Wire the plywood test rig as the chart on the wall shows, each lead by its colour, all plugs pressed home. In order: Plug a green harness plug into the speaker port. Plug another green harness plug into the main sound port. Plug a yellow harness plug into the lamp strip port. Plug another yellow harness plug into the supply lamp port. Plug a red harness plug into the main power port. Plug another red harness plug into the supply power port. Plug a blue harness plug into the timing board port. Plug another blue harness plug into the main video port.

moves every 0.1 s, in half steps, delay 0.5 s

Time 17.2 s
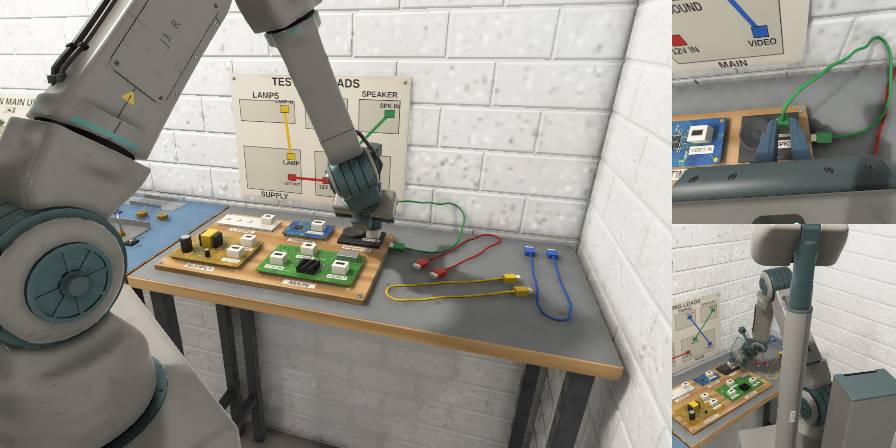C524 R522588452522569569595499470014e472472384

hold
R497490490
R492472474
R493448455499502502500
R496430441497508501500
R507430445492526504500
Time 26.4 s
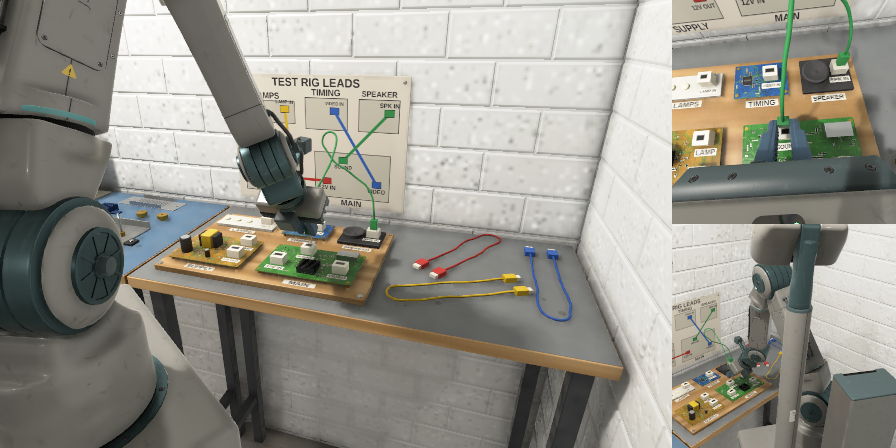C524 R489583435520576561595500470014e445459376

R500512500
R500510500
R500510500
R500514500500500500500
R500516500
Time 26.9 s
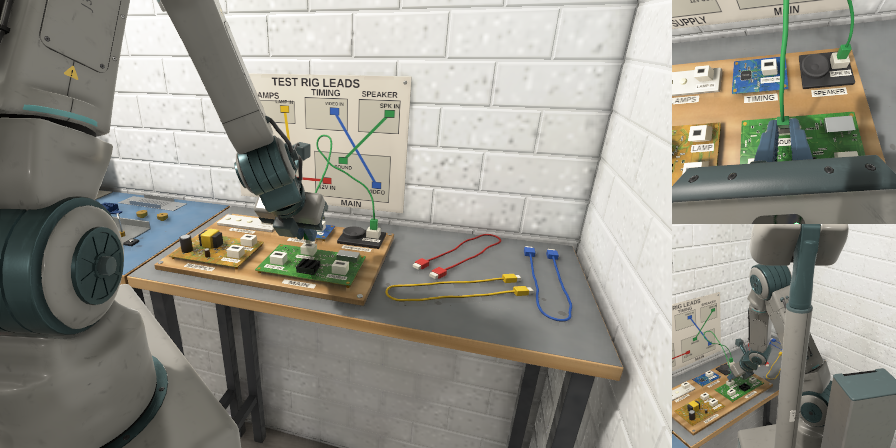C524 R489586434520577561595500470014e445460378

R500520500
R502522501
R502522501
R500500500498500499500
hold
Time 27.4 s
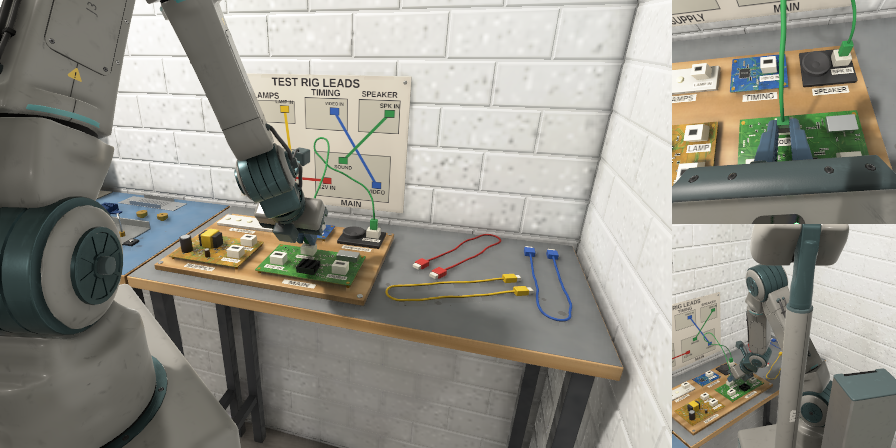C524 R489587434520576562595500470014e445462381

hold
hold
R500502500499500502500
hold
hold
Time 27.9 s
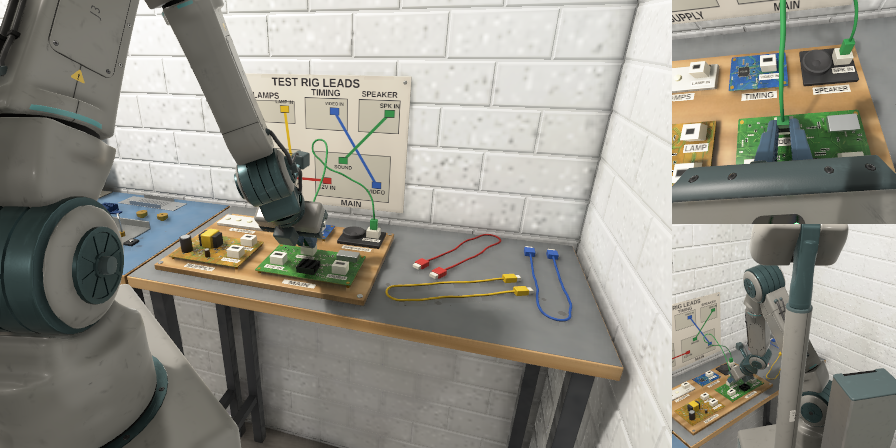C524 R489589434520576562595499470014e445463383

hold
R500502500500500500512
R500502500498500499500
hold
hold
